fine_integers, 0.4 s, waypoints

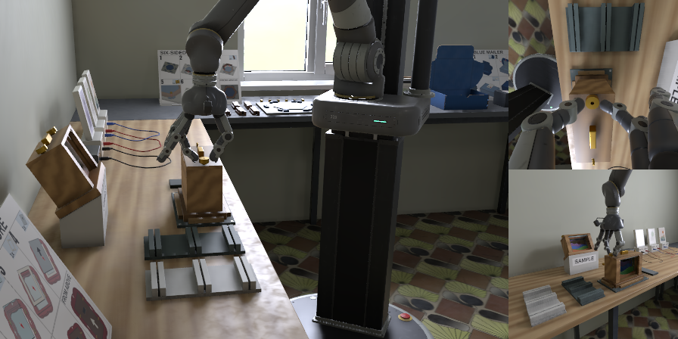R 411 -303 184, 1 -2 -100, 49 -87 2, 26, tips 0 -27 176, 30 105 172, 0 22 178, -30 95 176. Base. Camera 1735 383 596, -88 -36 -29, -39 92 2
41111,-30254,18364,30175,7965,85,2590,0,-2729,17553,3034,10466,17248,0,2191,17788,-3034,9463,17617,0,0,0

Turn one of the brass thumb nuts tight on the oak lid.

41295,-30177,18364,24895,18870,198,2959,0,-2829,17547,3034,11753,16322,0,2550,17788,-3034,12151,15977,14,-2,9
